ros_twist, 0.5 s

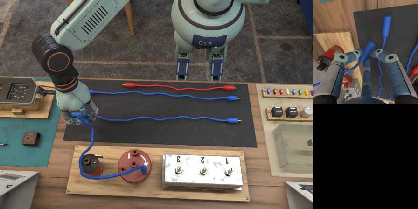R 508 -439 85, 20 5 -98, -80 58 -13, 17, tips 0 -14 149, 12 12 148, -13 12 148. Base. Camera 811 -193 772, -46 -3 -89, -4 100 -1

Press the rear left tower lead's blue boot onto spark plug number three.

twist: {linear: {x: 0.073, y: 0.207, z: 0.101}, angular: {x: 0.65, y: -0.71, z: -0.35}}
gripper: {position: 0.002}
thumb: {thumb_x: 0.000, thumb_y: 0.000, thumb_z: 0.000}
index: {index_x: 0.000, index_y: 0.000, index_z: 0.000}
middle: {middle_x: 0.000, middle_y: 0.000, middle_z: 0.000}
cmd_vel: {linear: {x: 0.000, y: 0.000}, angular: {z: 0.000}}
